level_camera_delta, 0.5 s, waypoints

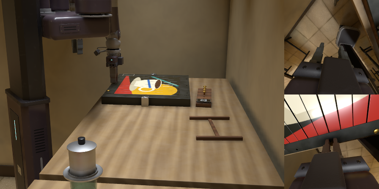R -138 401 1728, 0 100 0, -19 0 -98, 13. L -336 281 1874, 0 100 0, 56 0 -83, 50. Base. Camera 456, 0 26 96, 100 0 0

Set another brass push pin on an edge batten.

R499507500500500500487 L500500500 B500500500
